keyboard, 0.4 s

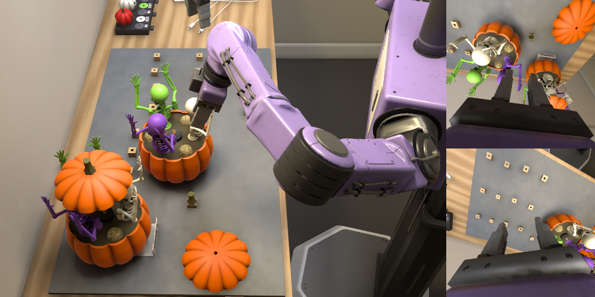R -78 795 1131, 4 100 0, 53 -2 -85, 56. L -65 797 771, -35 94 3, -8 1 -100, 32. Base. Camera 1100, -1 76 65, 100 2 0

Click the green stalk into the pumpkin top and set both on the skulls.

L> a12 f73 s14 q1 j2
